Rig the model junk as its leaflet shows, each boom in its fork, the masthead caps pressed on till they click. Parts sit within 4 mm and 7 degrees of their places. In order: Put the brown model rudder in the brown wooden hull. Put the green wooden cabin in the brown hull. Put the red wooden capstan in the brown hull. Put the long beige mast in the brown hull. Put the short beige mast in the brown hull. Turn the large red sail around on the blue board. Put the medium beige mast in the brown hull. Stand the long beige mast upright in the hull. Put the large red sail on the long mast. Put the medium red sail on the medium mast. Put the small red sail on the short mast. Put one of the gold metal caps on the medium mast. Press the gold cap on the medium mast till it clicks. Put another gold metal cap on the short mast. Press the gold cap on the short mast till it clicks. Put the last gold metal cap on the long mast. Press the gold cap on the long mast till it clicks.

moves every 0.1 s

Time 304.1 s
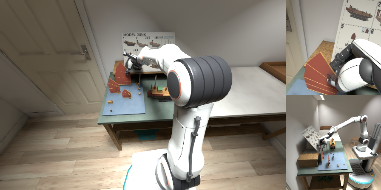C546 R466615432450586507497490599000t521558676i533575677m510575677r486561580l471555575e526531299 E492547

hold
hold
hold
R500502499
R500505499
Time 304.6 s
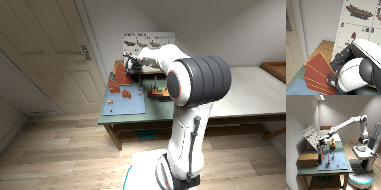C546 R466616432450586507497490599000t521558676i533575677m510575677r486561580l471555575e526531300 E492547

R501507499
R501506499
R501506499
R501505499
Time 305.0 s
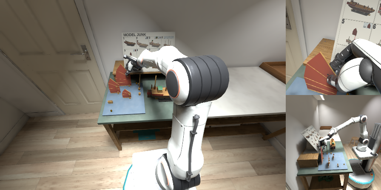C546 R466619432450586507497490599000t521558676i533575677m510575677r486561580l471555575e526532301 E492547

R501503499
hold
hold
R500500501499500500500
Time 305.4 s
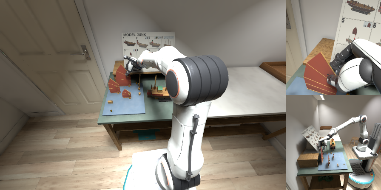C546 R466620432450586507497490599000t521558676i533575677m510575677r486561580l471555575e526532301 E492547

R500499503497500500500
R500499504496500500500
R500499504497500500500
hold
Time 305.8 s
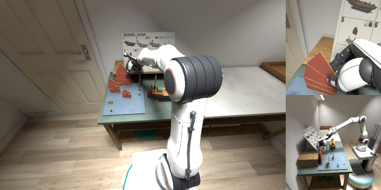C546 R466620434450586503497495600000t521558676i533575677m510575677r486561580l471555575e525533304 E492547

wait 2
Rt501515495i499493497m499493497l500499501
Rt501500500i500499500m500499500l500500501
Rt500499500i500501500m500501500l500501500
Rt500499500i500502500m500502500l501501500
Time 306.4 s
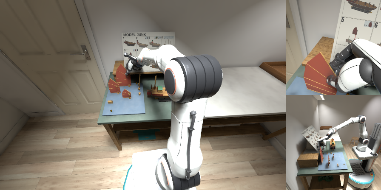C546 R466620434450586503497495600000t522555676i533576678m511576678r486561580l470555576e525533304 E492547

Rt500499499i500502499m500502499
Rt500498500i500503500m500503500
Rt500491500i500509500m500511500r500497504l501500502
Rt500489501i500510501m499515500r500498504
